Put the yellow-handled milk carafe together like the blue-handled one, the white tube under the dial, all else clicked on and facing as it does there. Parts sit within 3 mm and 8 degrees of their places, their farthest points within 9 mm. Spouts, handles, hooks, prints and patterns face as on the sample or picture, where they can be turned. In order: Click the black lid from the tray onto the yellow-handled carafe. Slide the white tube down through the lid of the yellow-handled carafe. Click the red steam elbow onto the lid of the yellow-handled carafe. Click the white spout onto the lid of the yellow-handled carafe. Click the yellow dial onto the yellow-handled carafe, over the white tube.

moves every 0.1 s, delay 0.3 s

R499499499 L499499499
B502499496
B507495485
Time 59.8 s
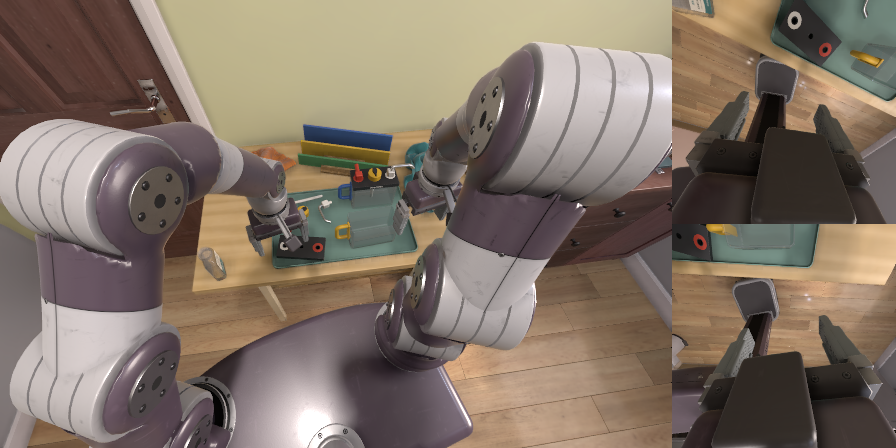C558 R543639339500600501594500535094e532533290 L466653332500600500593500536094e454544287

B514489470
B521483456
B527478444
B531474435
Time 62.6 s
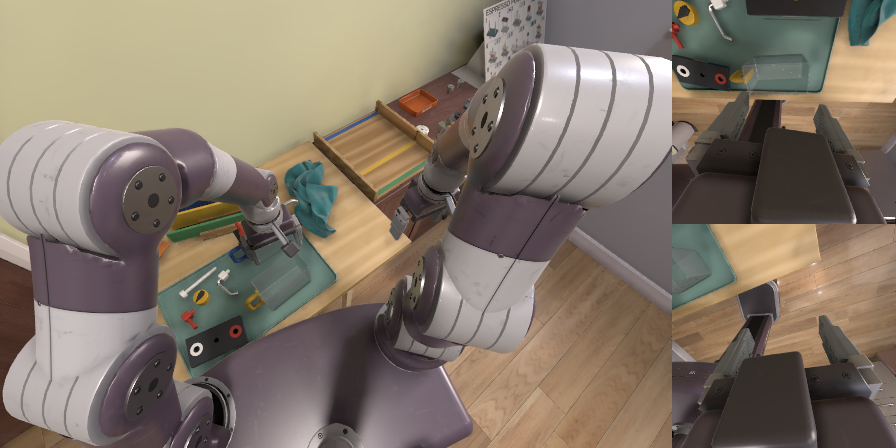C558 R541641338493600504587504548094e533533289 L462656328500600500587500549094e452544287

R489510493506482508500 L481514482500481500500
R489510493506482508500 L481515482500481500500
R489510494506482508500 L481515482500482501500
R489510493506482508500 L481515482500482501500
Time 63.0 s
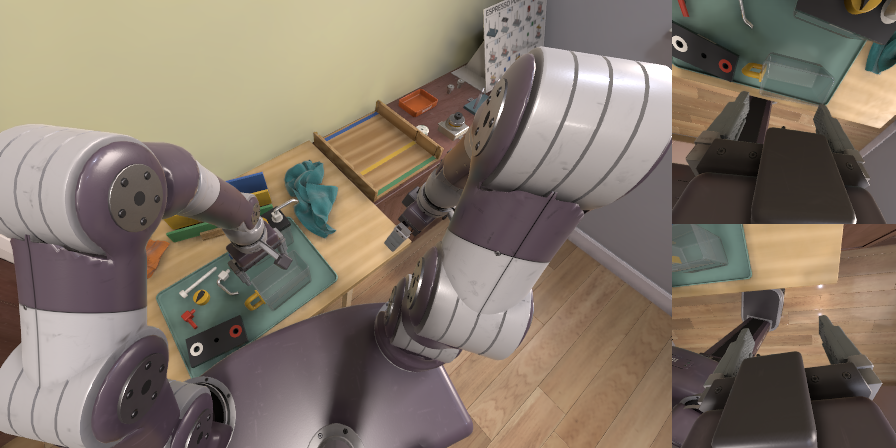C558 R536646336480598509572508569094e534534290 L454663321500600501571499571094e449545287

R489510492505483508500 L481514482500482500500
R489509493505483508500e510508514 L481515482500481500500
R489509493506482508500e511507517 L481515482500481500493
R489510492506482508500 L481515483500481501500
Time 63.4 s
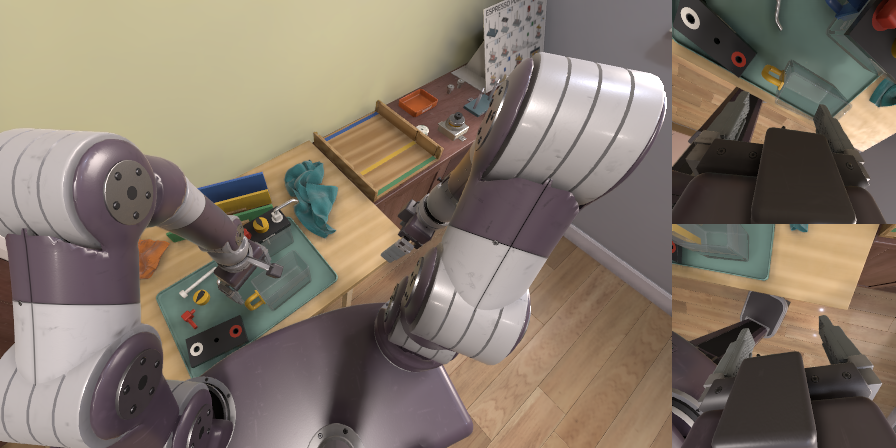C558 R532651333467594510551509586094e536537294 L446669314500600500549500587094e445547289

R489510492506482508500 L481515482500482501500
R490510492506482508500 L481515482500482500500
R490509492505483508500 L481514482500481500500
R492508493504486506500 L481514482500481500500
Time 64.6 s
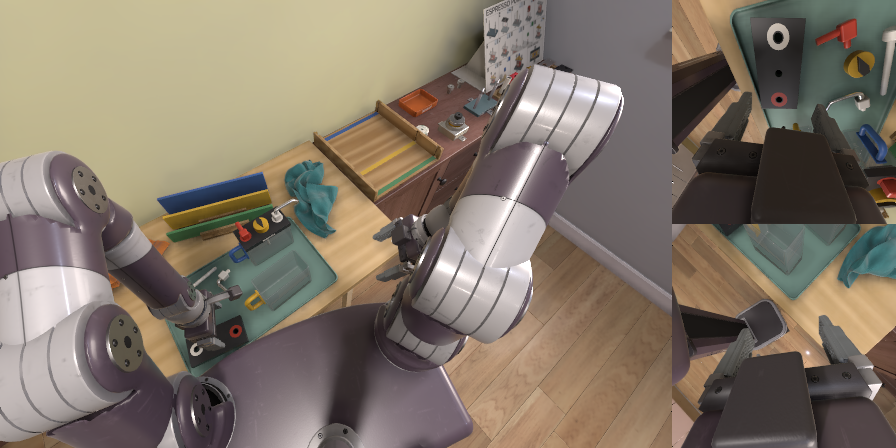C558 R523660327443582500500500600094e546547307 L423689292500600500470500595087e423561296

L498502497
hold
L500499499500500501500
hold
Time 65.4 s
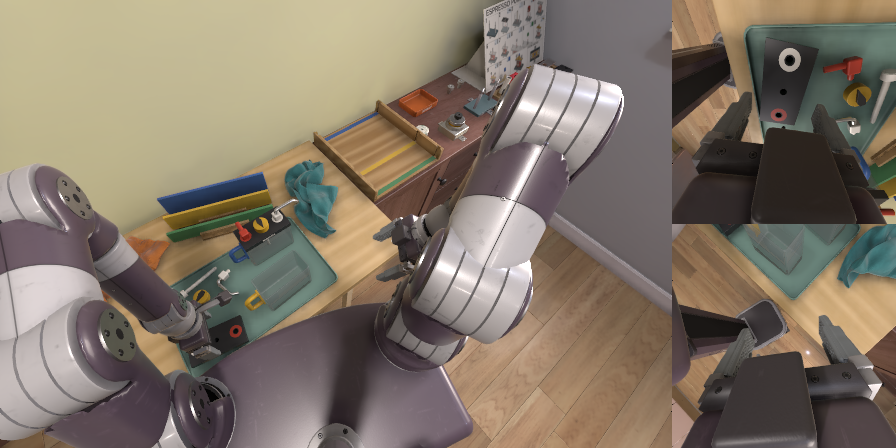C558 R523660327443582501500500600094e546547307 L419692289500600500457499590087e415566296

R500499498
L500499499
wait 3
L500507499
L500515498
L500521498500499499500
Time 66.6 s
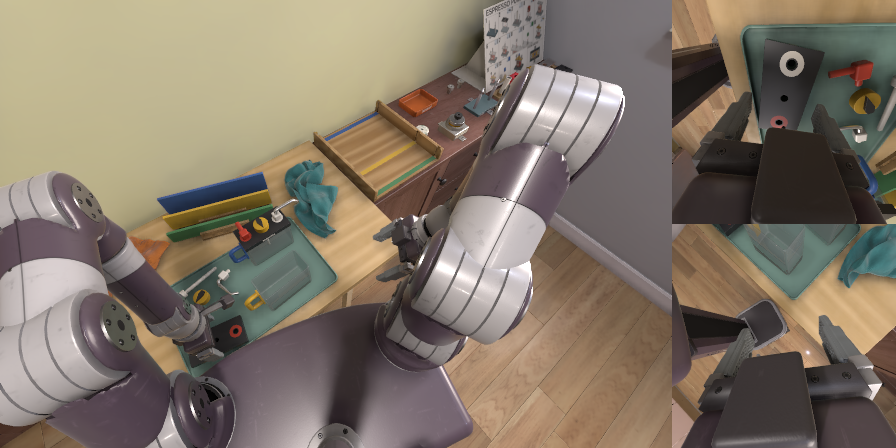C558 R523660327443582501500500600094e546547307 L419699288501600500456500590087e413572298

L500505500
L500502499
hold
hold
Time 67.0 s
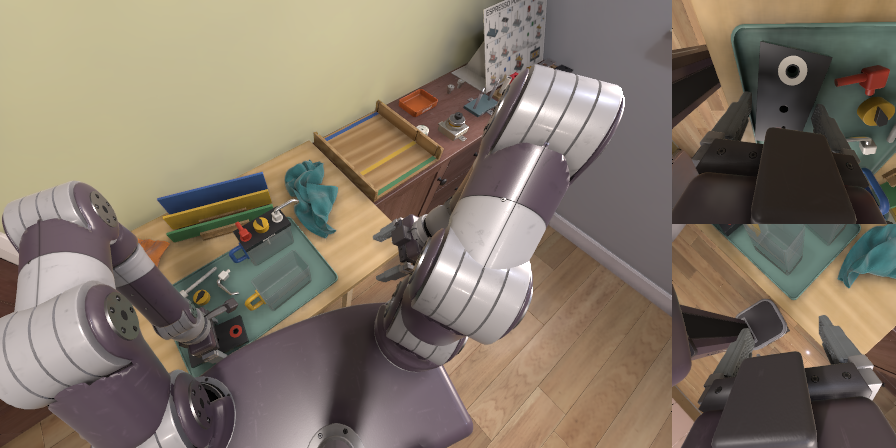C558 R523660327443582501500500600094e546547307 L419705288500600500457500590087e412580301

L500499499500500500460
L500499499500500500460
L500499499500500500460
L500499499500500500490
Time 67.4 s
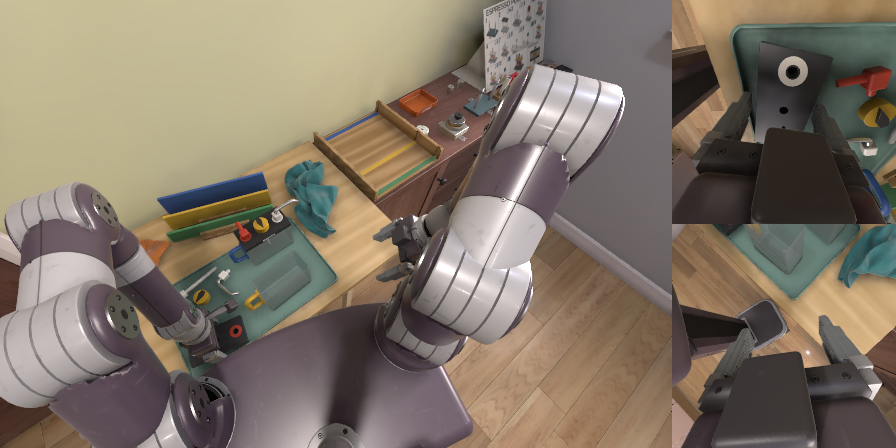C558 R523660327443582501500500600094e546547307 L419705288500600500457500590086e411580302

L500499499500500500490
L500499499500500500490
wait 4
L500489499500503500500
L501479500500507500500
L501477500500512500500
L501479499500517500500
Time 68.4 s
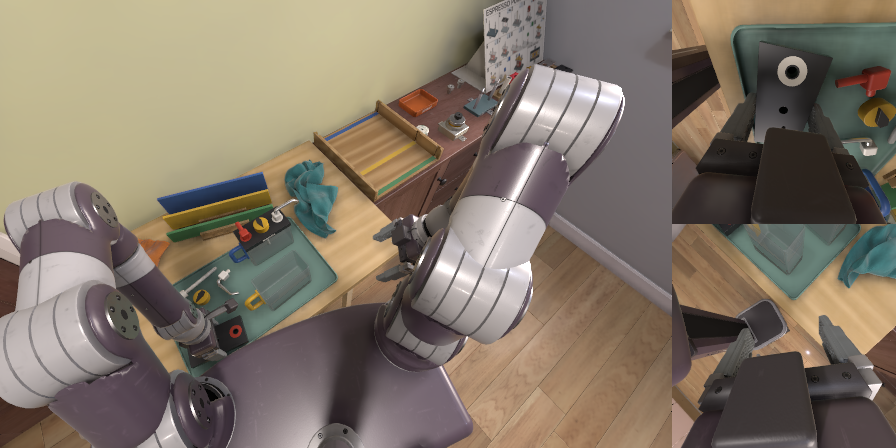C558 R523660327443582501500500600094e546547307 L419705288500600500457500590074e411580302

L500480500500519500500
L500481500500520500500
L501482501500520499500
L502482501500520499500
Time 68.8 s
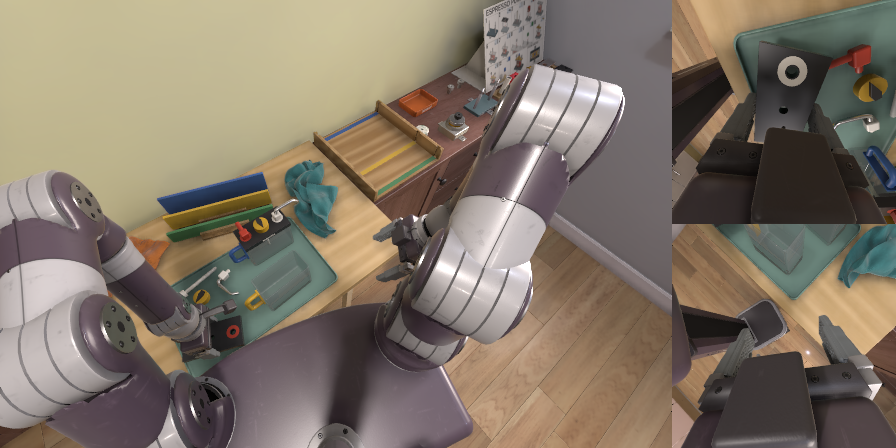C558 R523660327443582500500500600094e546547307 L419696288500600500476500597074e414571298

L502484501499519500500
L502484502500519500500
L503485502500520500500
L503486502500520500500
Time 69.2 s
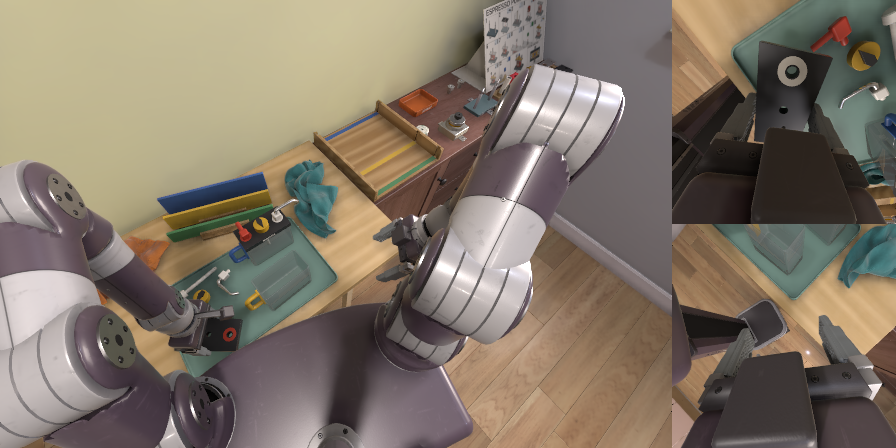C558 R523660327443582500500500600094e546547307 L420688289500600500505500600074e417562294

L504486503500519500500
L504487504500519500500
L505488504500520500500
L505489504500520500500
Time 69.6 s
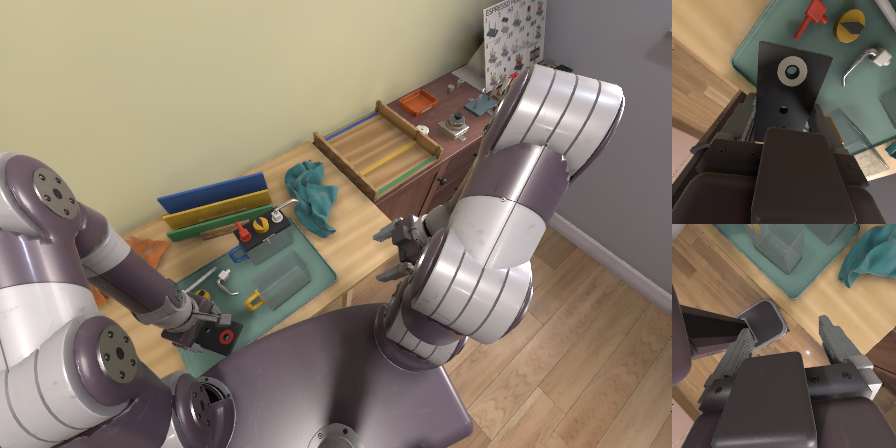C558 R523660327443582501500500600094e546547307 L421682290500600500533500594074e421556290

L506489505500519499500
Re500500501 L506489505500519500500e512492487
L506490506500520500500
L507491506500520500500
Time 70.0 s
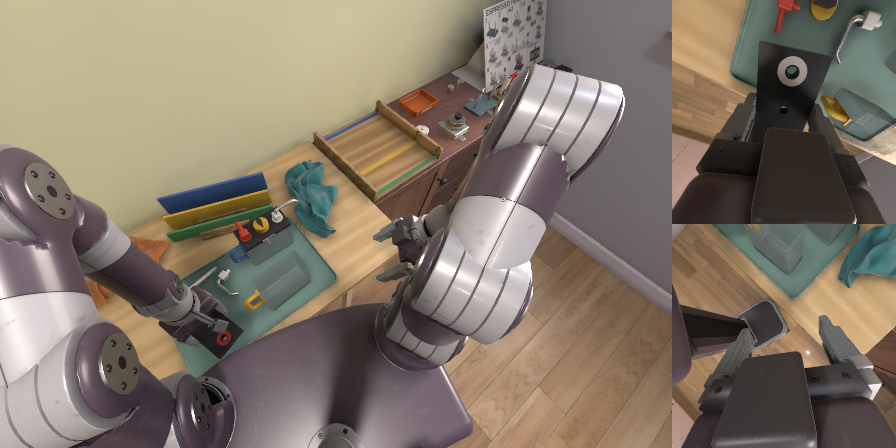C558 R523660327443582501500500600094e546547307 L423677292500600500559500581074e425551288

L508492506500520500500
L508493507500519500500
L509494508500520500500
L510494509500520499500
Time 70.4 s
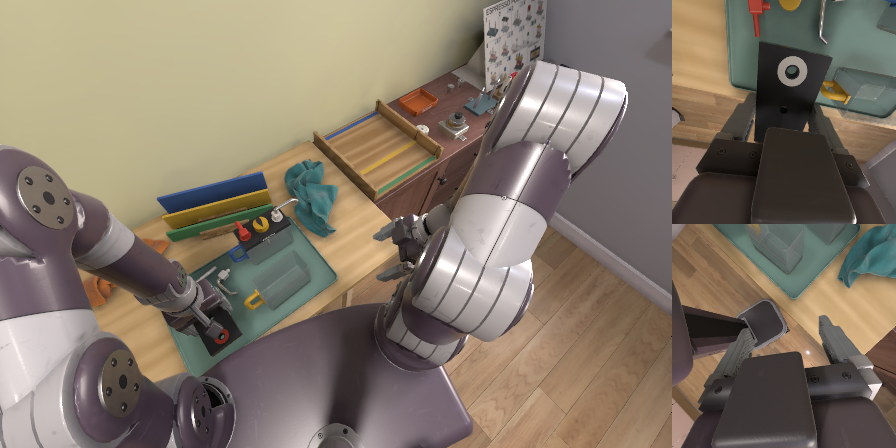C558 R523659327443582501500500600094e546546307 L426673295500600500579500561074e429547284

L511495508500520499500
L511496509500519500500
L512497510500519500500
L513497511500520500500
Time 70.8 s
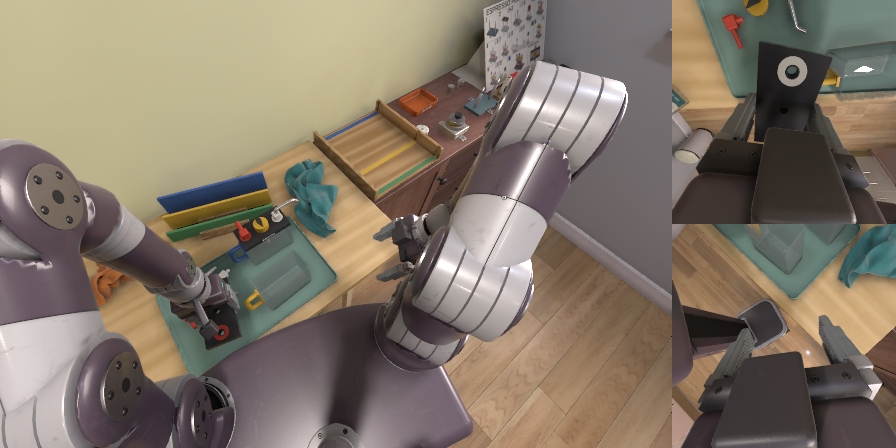C558 R523659327443582501500500600094e546546307 L430670298500600500594500535074e433545283

L514497513500520499500
L514498513500520499500
L515500513501520499500
L515500513501519500500
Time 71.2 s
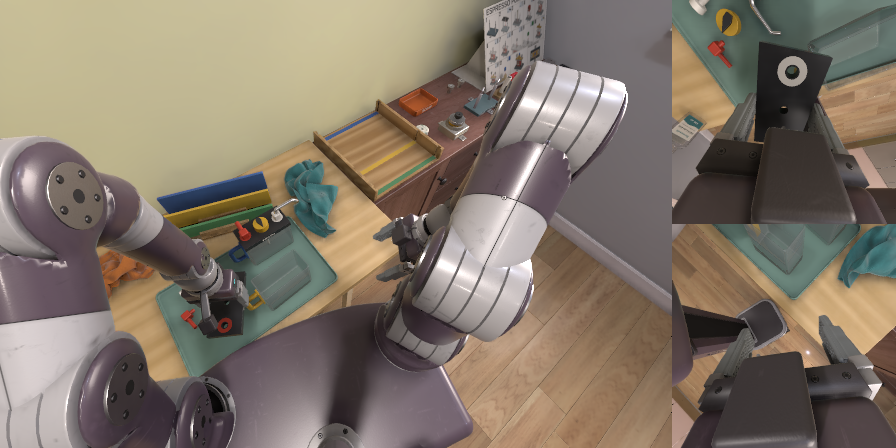C558 R523659327443582501500500600094e546546307 L435669303499600499600501507074e437545284

L516500514500519500500
L517501515500520500500
L518502516500520499500
L519503517500520499500
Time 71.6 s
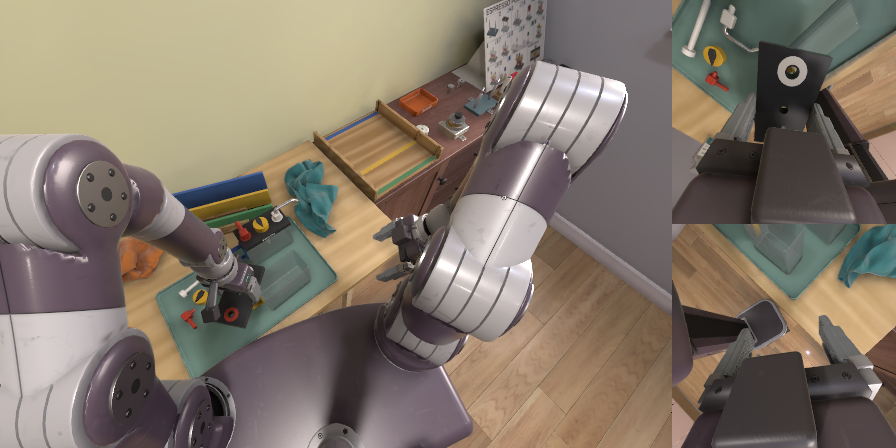C558 R523659327443582501500500600094e546546307 L441669309499600500598501478074e441546287

L520503517501519499500
L520504518501519499500
L521505518500519500500
L521507518500519500500
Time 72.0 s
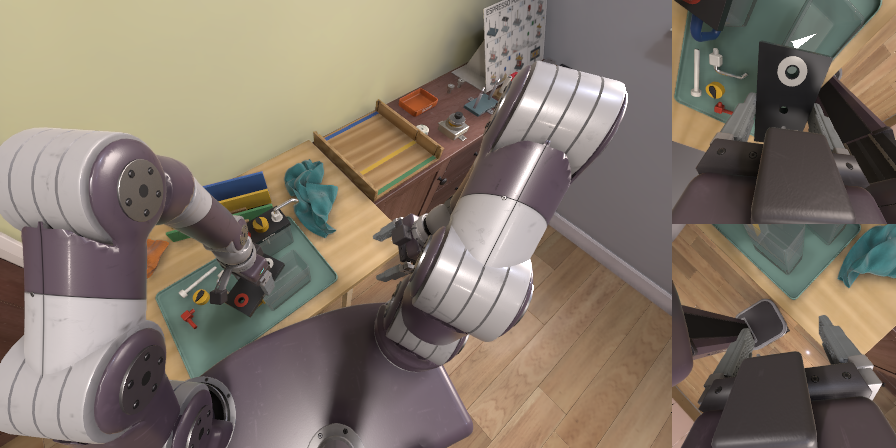C558 R523659327443582501500500600094e545546307 L449671316499600499587500451074e446548291

L516509514501515499500
L511511510501510499500
L505508505
L501503501500502500500
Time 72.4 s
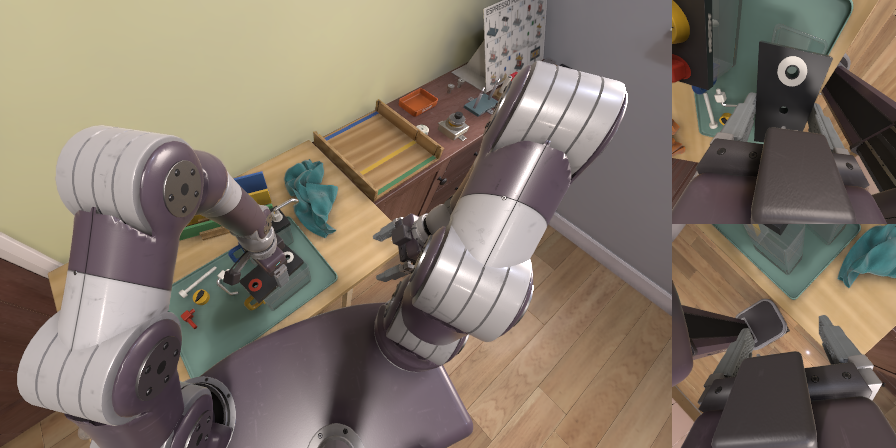C558 R523659327443582501500500600094e545546307 L458673324499600499570500429074e452552295

hold
hold
hold
hold
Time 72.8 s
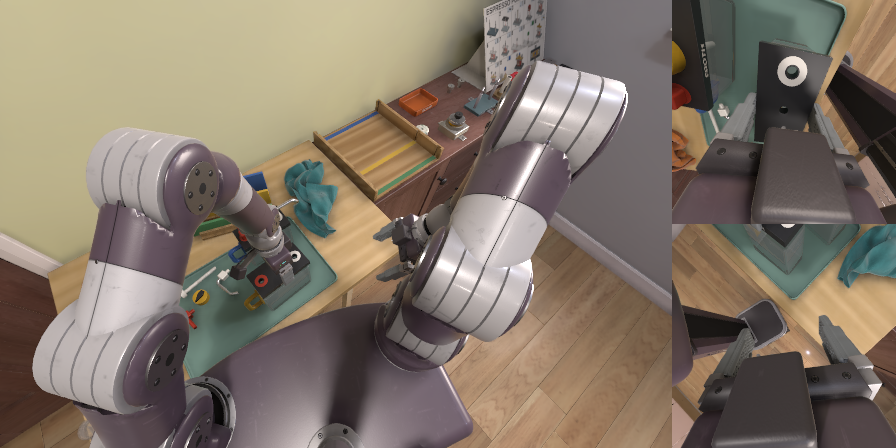C558 R523659327443582501500500600094e545546307 L460676326499600500565500424074e454556298

hold
L499499498
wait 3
L499503498
L499508498
L499511498
L499512499
L499512499
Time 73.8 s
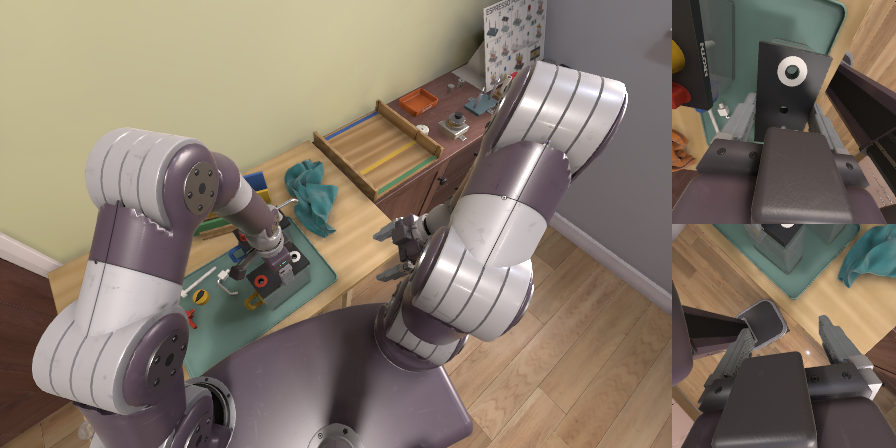C558 R523659327443582501500500600094e545546307 L460677326499600500566500424074e454556299

L499513499
L499514499
L499512499500499500500
R499499501500499500500
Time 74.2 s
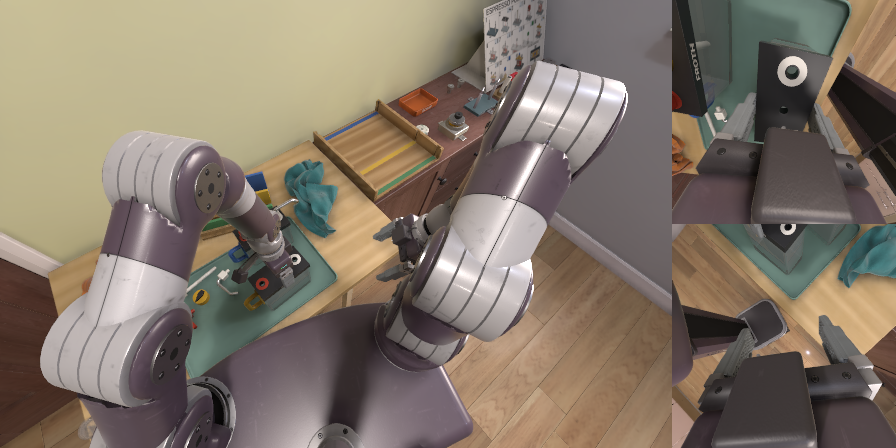C558 R523659327443582501500500600094e545546307 L460681326499600500565500424074e454559301

hold
R499499500
hold
L499506499
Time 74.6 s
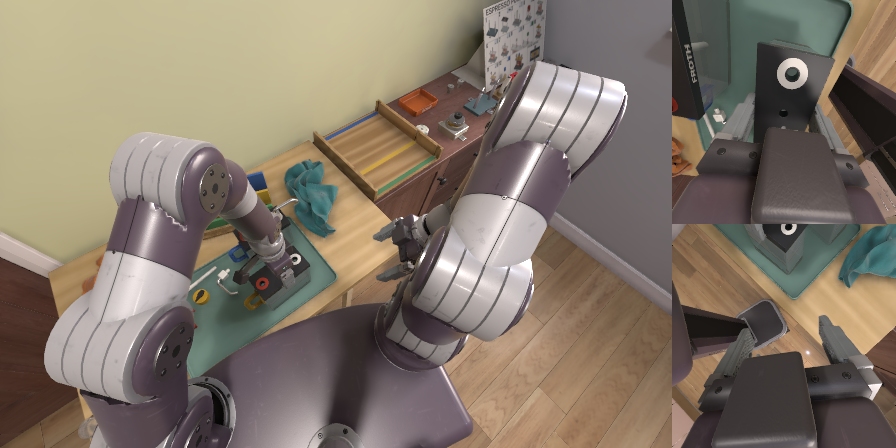C558 R523659327443582500500499600094e545546307 L460682326499600500565501424075e455560302

L499501499
L499495499
L499494499
L499495498
hold
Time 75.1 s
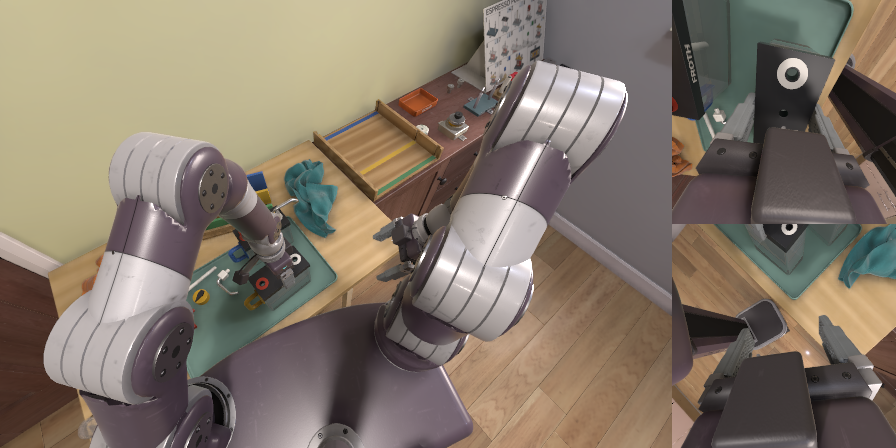C558 R523659327443582500500499600094e545546307 L460682326499600500566500425074e455560302

hold
hold
hold
L499501499
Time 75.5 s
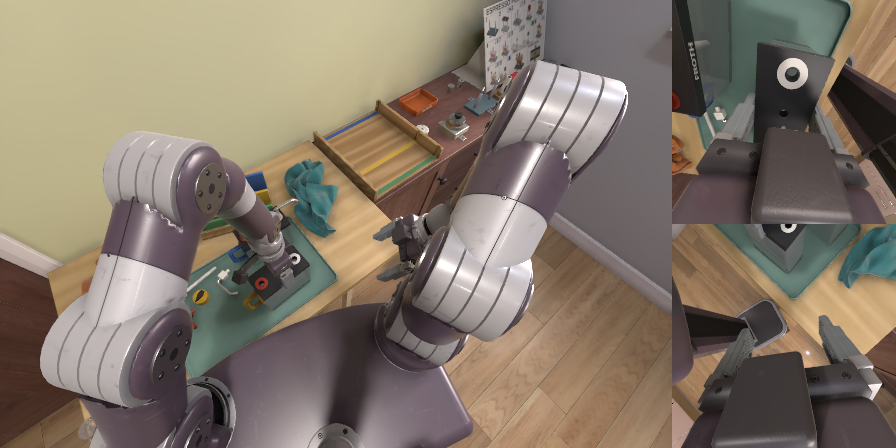C558 R523659327443582500500500600094e545546307 L460681326499600500566500425074e455559301

L499503499
L499503499
L500501499500500500513
hold
hold
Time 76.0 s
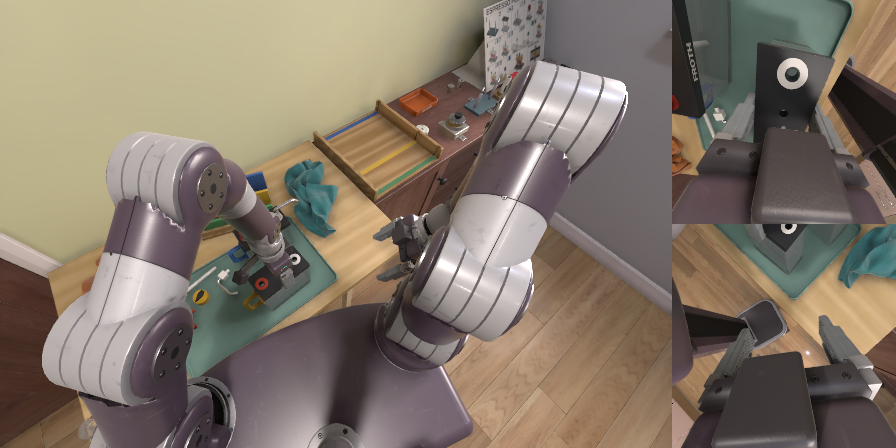C558 R523659327443582500500500600094e545546307 L460682326499600500566500425074e455559301

hold
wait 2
L497488498
L492476498502499501500
L476473498506498504500
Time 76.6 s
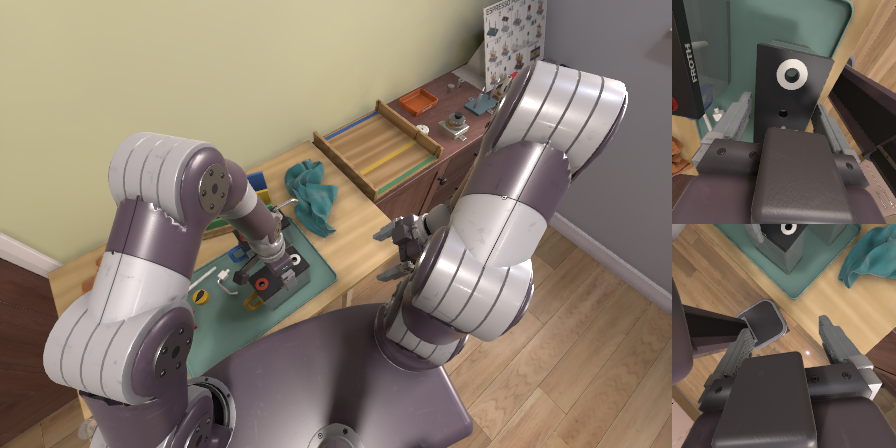C558 R523659327443582500500500600094e545546307 L460682326499600500566500425087e455560302

L459477496509497506500
L448483496511496506500
L445489495511496505500
L445495495510497503500
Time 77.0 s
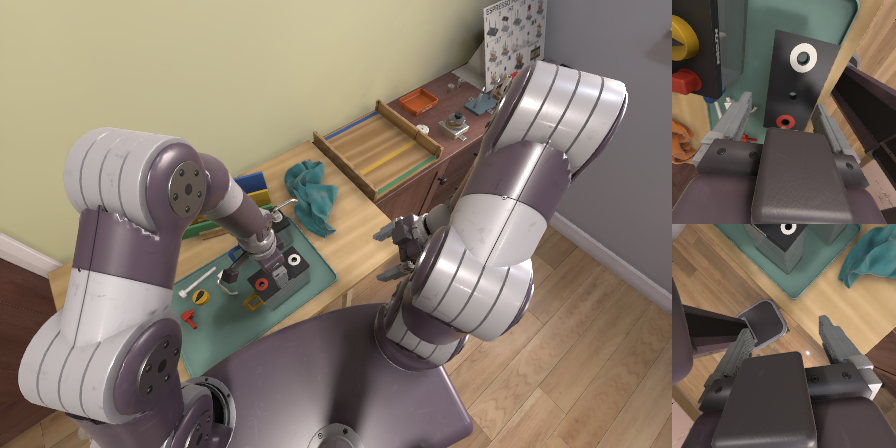C558 R523659327443582500500500600094e545546307 L453674326496600506567507426087e452554296

L446500495509498500460
L447507494507498498460
L448512494504499497460
L450518494502499496487
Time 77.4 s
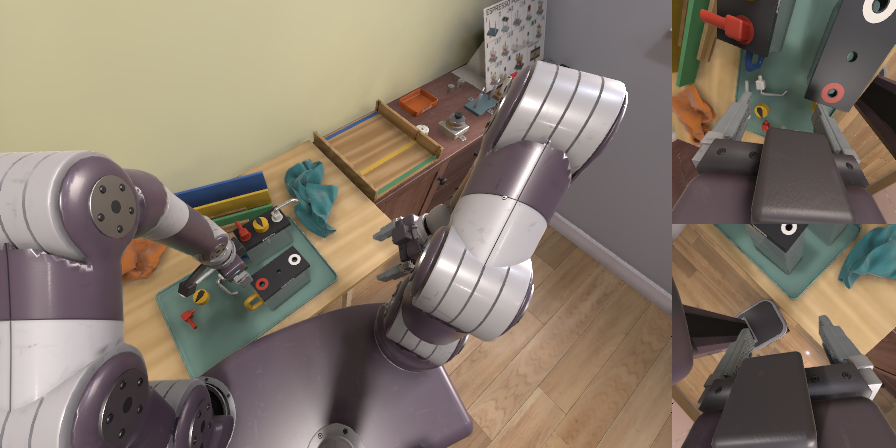C558 R523659327443582500500500600094e546546307 L432670324492598520570520431087e441550286

L451522494501499494500
L453526494499499493500
L455530493497499493500
L458532493496499493500
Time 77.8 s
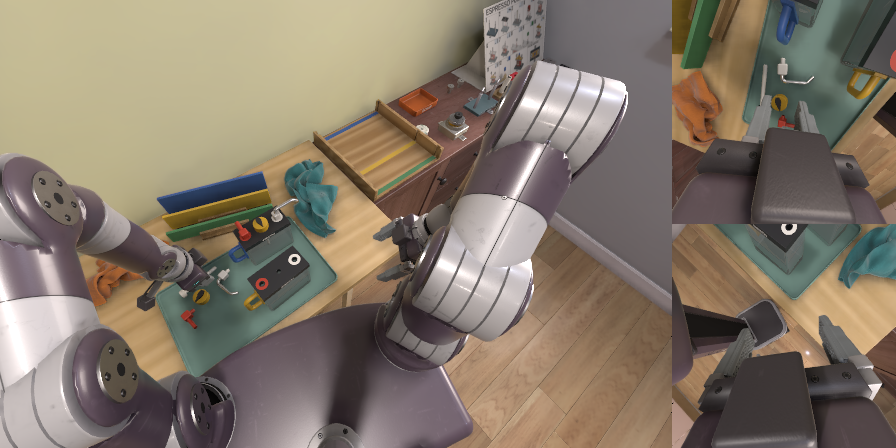C558 R523659327443582500500499600094e546546307 L411676322498597525572519434036e424553287

L462533493495499493500
L469529494495498495500
L477522496496499497500
L487512497498499498500
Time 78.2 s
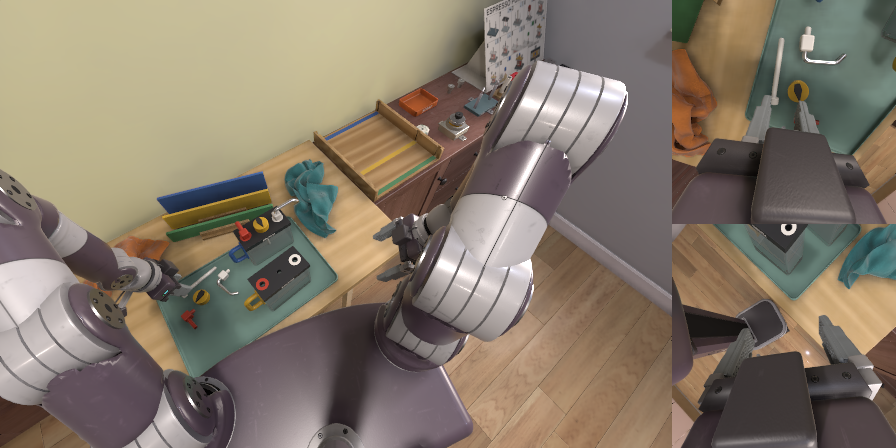C558 R523659327443582500500499600094e546546307 L394689319509597521574507434036e402563295

L495504498
hold
hold
hold
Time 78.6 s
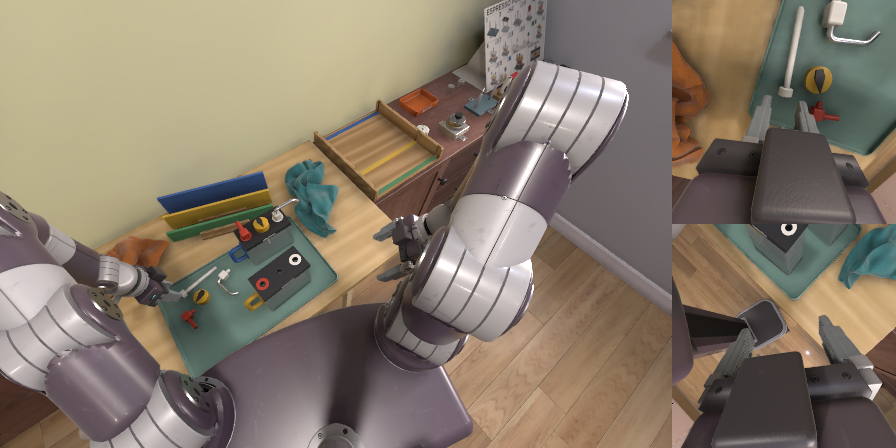C558 R524659327443582500500499600094e546546307 L386697318514598516575500434036e392573296

hold
hold
L502500499
hold
hold
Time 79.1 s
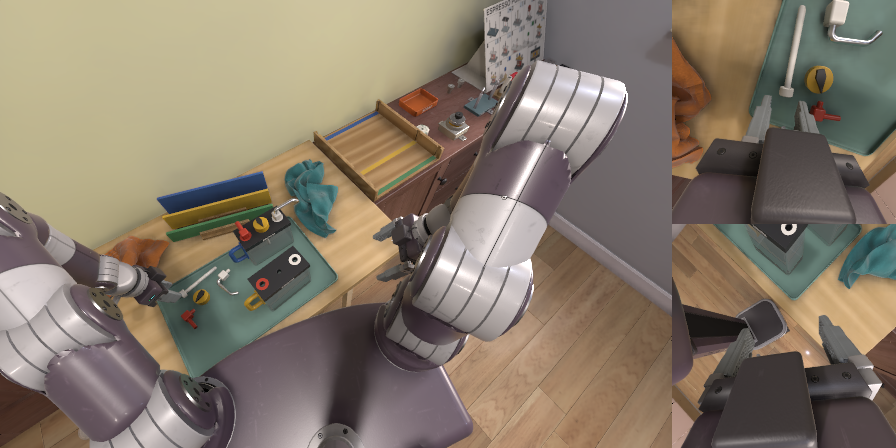C558 R523659327443582500500500600094e546546307 L386697318514598516576500435036e391574296

hold
L502507499
L503516499
L503519499
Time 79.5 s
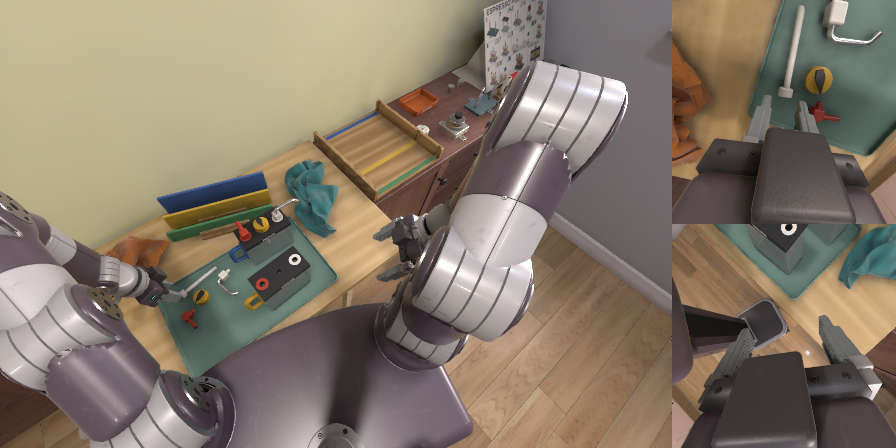C558 R523659327443582500500500600094e546546307 L386697318514598516576500435036e391574296

L502518499
L501512500500500500500
L501506499
L500501499
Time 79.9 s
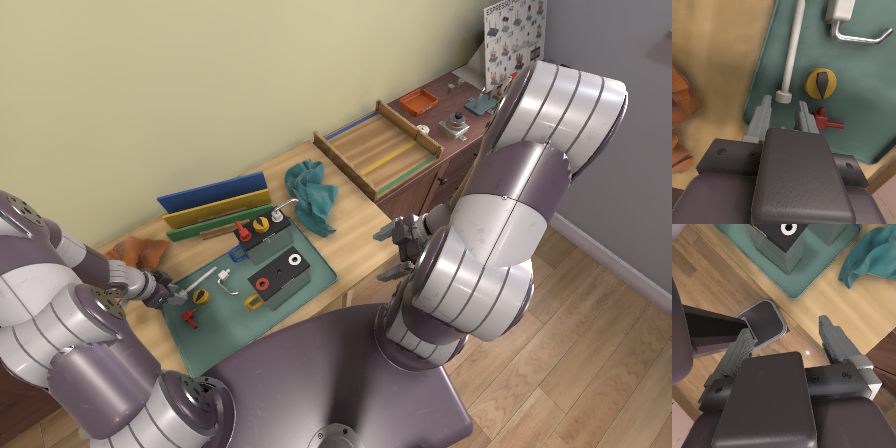C558 R523659327443582500500500600094e546546307 L387703318514598516576500435036e390579298

hold
hold
L500499499500500500479
hold
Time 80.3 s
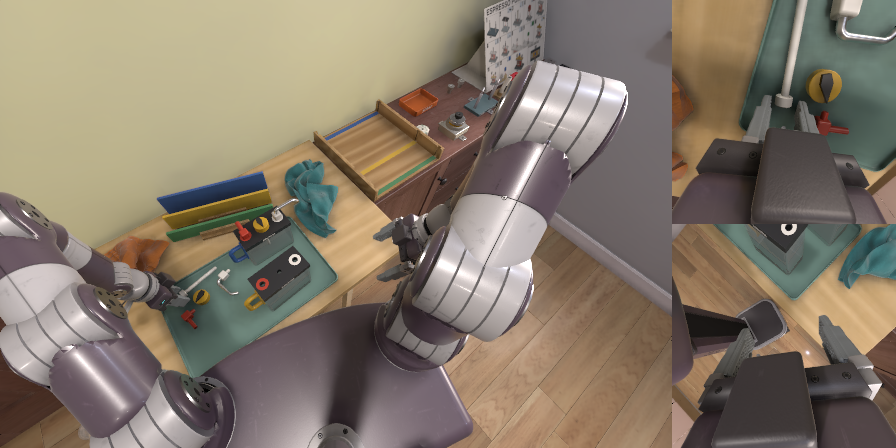C558 R523659327443582500500499600094e546546307 L387706318514598516576500434036e389582299

hold
L501499499
hold
L501499499500500500492
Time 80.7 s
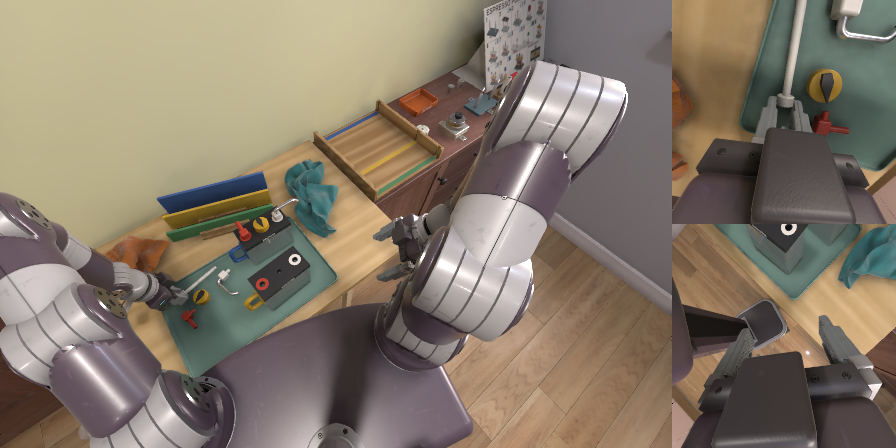C558 R523659327443582500500500600094e546546307 L387706318514598516576500434022e389582299

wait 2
L503489499500498499500
L506478500500494497500
L510474501500490494500
L515476500499486491500
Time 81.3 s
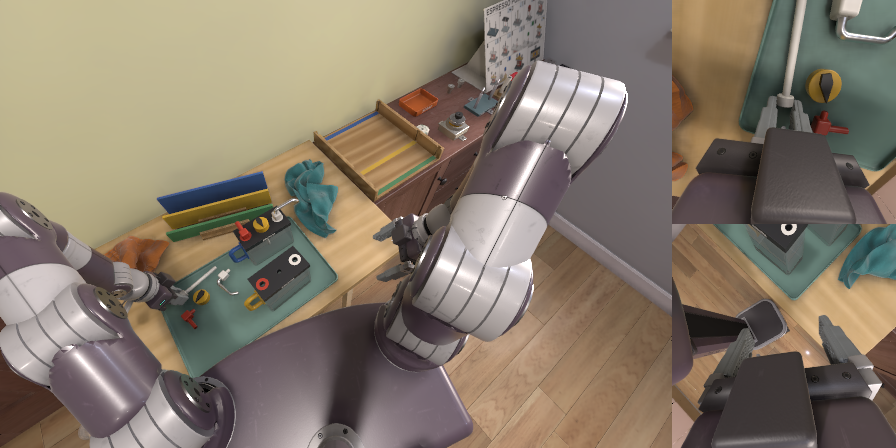C558 R523659327443582500500500600094e546546307 L387706318514598516576499434022e389582299

L517478500499484489500
L517478501499484488500
L517478501499484489500
L517478500498484489500
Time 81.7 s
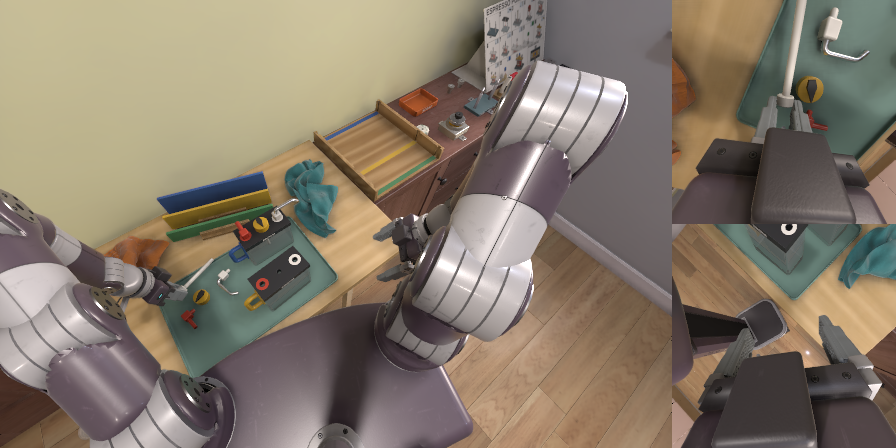C558 R523659327443582500500499600094e546546307 L391697318519597517584493445022e392574296

L517479501498484489500
L516479501498484488500
L516480501498485488500
L516480501497485488500
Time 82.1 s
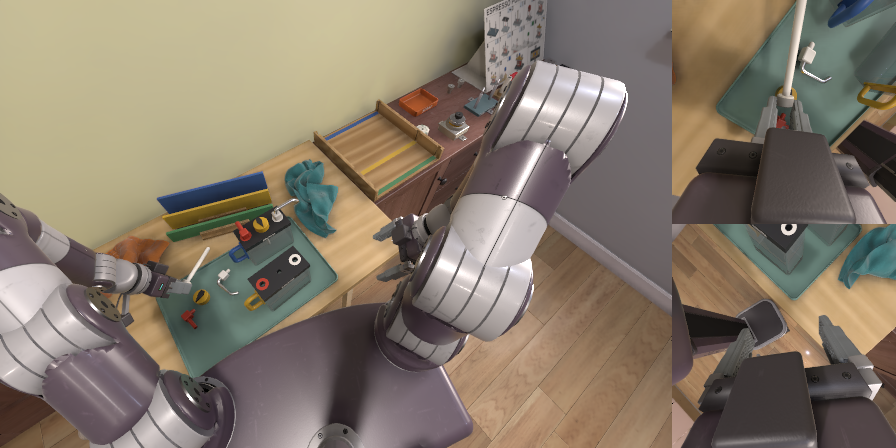C558 R523659327443582500500500600094e546546307 L398688319530593521592478467022e394567294

L516481501497485489500
L516481501497485489500
L517482501496485488500
L517482500496485488500
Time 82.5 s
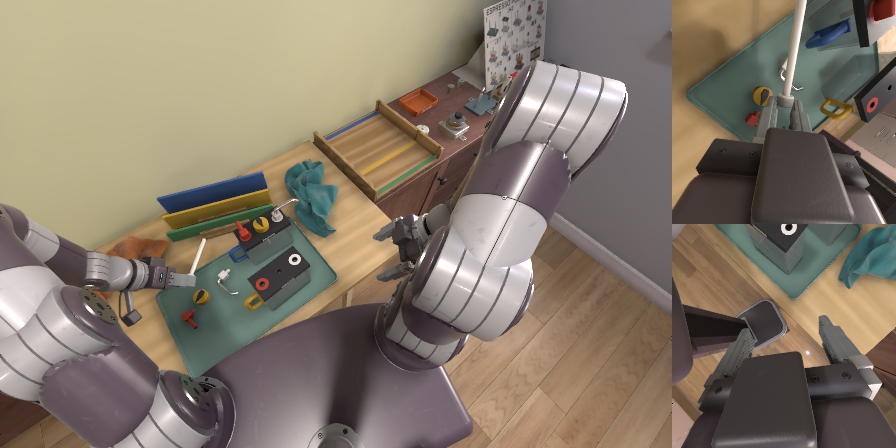C558 R523659327443582500500500600094e546546307 L405679320539588525592462490022e396562291

L516483501496485488500
L516483501496485488500
L516484501496486488500
L516484500495486488500
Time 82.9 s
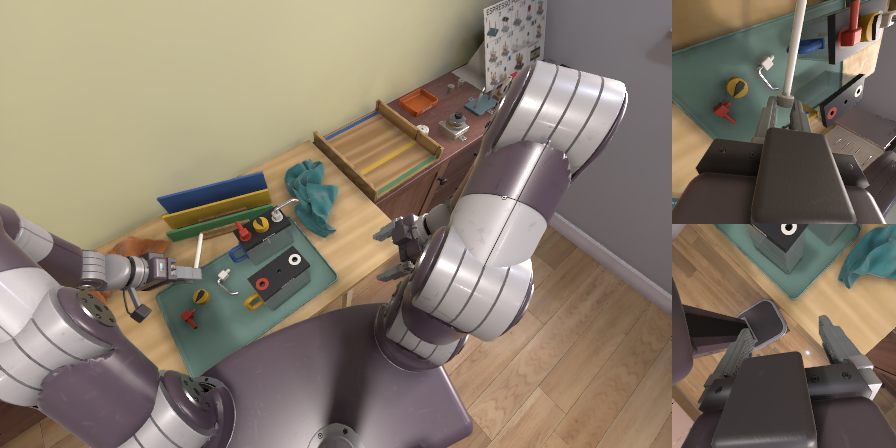C558 R523659327443582500500500600094e546546307 L411672320547583530584448512022e399558289

L515484501495486487500
L516485501495486487500
L516486501495486488500
L515486501495486488500
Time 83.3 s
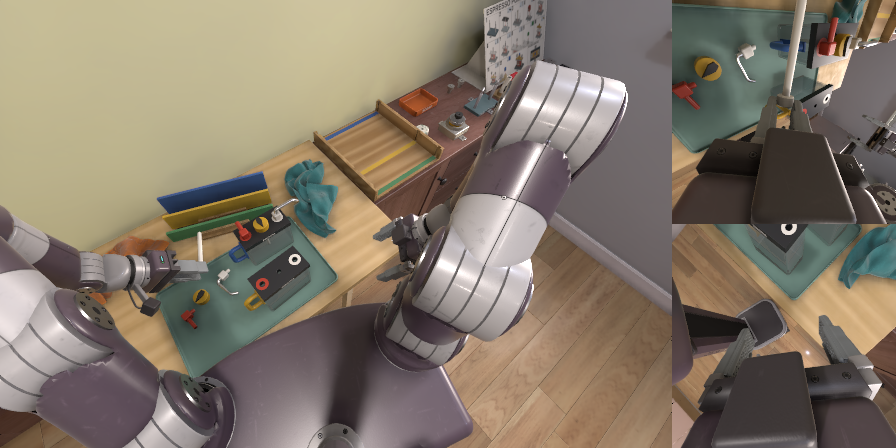C558 R523659327443582500500500600094e546546307 L418665321554577535570436533022e401555287

L516486501494486487500
L516487501494487487500
L515488501494487487500
L515488501494487487500
